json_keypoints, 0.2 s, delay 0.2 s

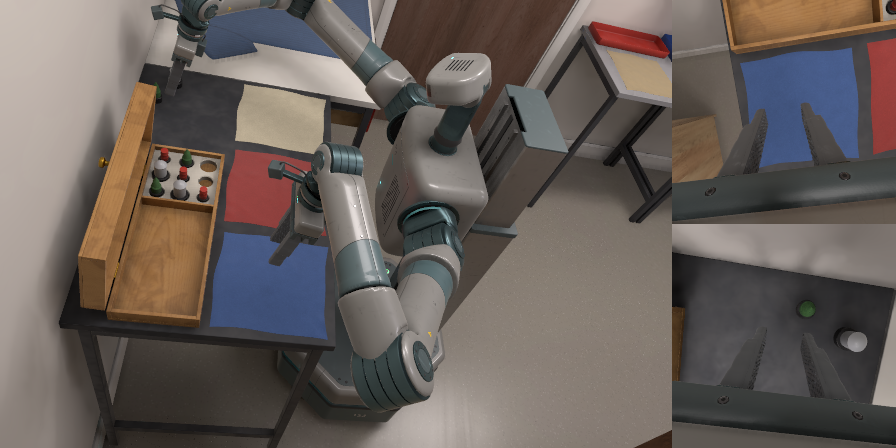R 699 -278 92, 25 0 -97, 0 -100 0, 45. L 409 276 179, 24 0 -97, 0 -100 0, 44. Base. Camera 510 915 1054, -19 -62 -76, -97 2 23
{"right": {"points": [669.3, -278.2, 208.6, 698.8, -245.2, 92.4, 699.0, -310.3, 92.2]}, "left": {"points": [379.7, 276.3, 295.2, 408.8, 244.2, 178.8, 409.0, 308.4, 178.8]}, "base": [0.0, 0.0, 0.000]}

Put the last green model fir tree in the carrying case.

{"right": {"points": [710.0, -306.8, 202.3, 740.3, -274.4, 86.2, 740.4, -339.5, 86.3]}, "left": {"points": [379.5, 276.3, 295.3, 408.6, 244.2, 178.9, 408.8, 308.3, 179.0]}}
